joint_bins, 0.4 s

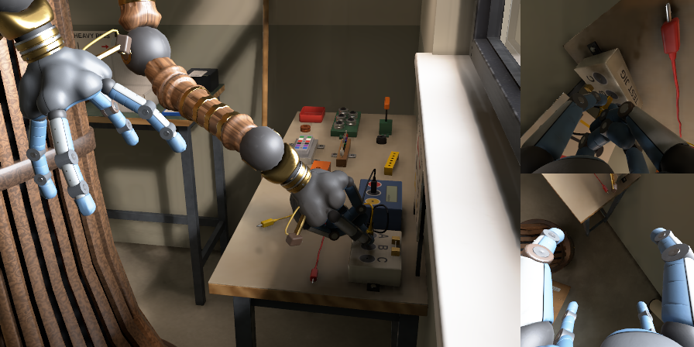R joints -15 -10 21 137 18 -111 65, 479 -227 1178, 27 21 -94, 49 -87 -5, 195, tips 0 -110 179, 109 0 179, 0 109 179, -109 0 179. L joints -45 9 30 71 -48 -59 74, 705 191 919, 54 45 -71, -53 -47 -71, 0, tips 0 -25 139, 13 -1 179, 0 24 99, -14 -1 179. Torso joints 699. Camera 1108 -756 1507, -52 75 -40, 83 55 -4

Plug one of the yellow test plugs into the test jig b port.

128 128 128 128 128 128 128 255 128 128 128 128 128 128 128 128 128 128 128 128 128 128 128 129 128 128 128 0 128 128 128 146 126 134 128 128 128 110 126 134 128
